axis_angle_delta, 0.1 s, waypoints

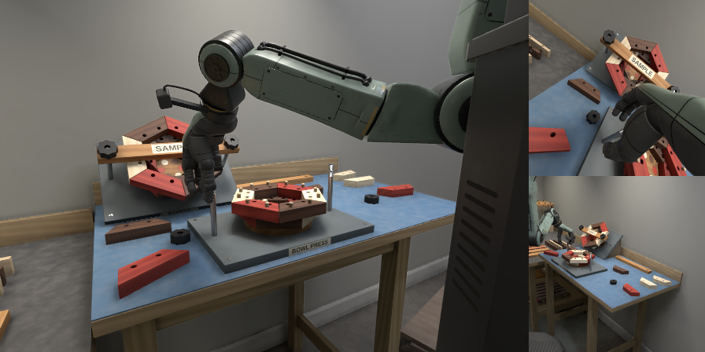R 191 473 127, 0 0 -100, 80 60 0, 57, tips 19 18 148, 31 94 150, 8 95 150, -13 48 80. Base. Camera -355 251 281, 96 17 -22, 17 -99 -1

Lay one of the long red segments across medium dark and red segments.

position: -4.5 2.3 -1.3; rotation: 0.02 0.04 1.00 11.0; gripper: 5.8; thumb: 0.0 0.0 0.0; index: 0.0 0.0 0.0; middle: 0.0 0.0 0.0; ring: 0.0 0.0 0.0
base: 0.0 0.0 0.0
